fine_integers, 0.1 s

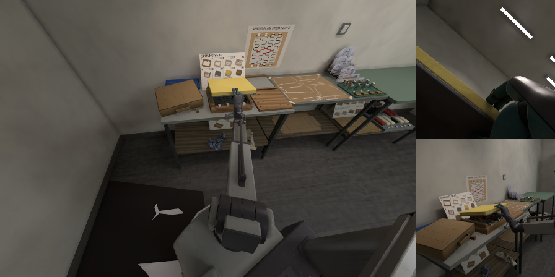R 711 -512 956, 90 -42 12, -11 4 99, 33, tips 14 21 121, 23 69 122, 5 68 122, -8 28 64, -17 31 56. Base. Camera 20 129 1514, 55 -34 -76, -52 -85 0
71139,-51244,95596,12828,8114,9273,3280,1431,2081,12132,2307,6932,12236,530,6788,12248,-763,2849,6413,-1696,3120,5637,0,0,0

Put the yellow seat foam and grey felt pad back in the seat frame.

71317,-51353,95458,12848,8269,9383,1791,1959,6226,10239,2207,5463,11821,536,4676,11223,-776,2840,6329,-1636,3109,5735,6,14,1
